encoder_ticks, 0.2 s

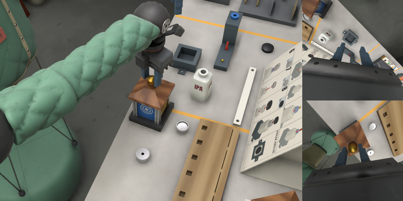R joints 122 34 -110 117 -68 78 10, 641 -46 964, 1 0 -100, 91 -41 1, 34. L joints 114 50 -92 117 -70 97 -86, 643 185 1042, 1 0 -100, -44 90 0, 46. Torso joints 481. Camera 886 -811 1873, -19 59 -78, 95 31 0
3435,2433,798,3375,1277,2935,2166,34,3343,2613,999,3381,1254,3148,1072,46,481

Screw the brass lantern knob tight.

3405,2441,832,3375,1261,2958,1886,34,3343,2613,999,3381,1254,3148,1072,46,481
